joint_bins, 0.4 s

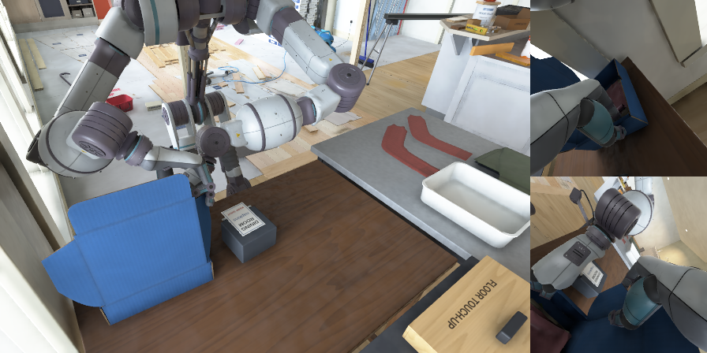R joints 28 45 5 118 84 -84 -72, 590 -323 227, 43 7 -90, 0 100 8, 24, tips 21 26 153, 22 88 154, 9 54 93. L joints 86 7 -100 103 42 -51 17, 483 -316 65, 23 1 -97, -4 100 0, 0, tips 21 -42 153, 25 -67 155, 9 -56 79. Torso joints 509. Base. Camera 1116 -518 736, -63 47 -61, 58 82 3

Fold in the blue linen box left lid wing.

128 128 128 128 128 128 128 54 128 128 128 127 130 128 128 128 128 127 128 128 127 128 128 128 0 128 127 128 128 128 128 128 128 128 128 128 128 128
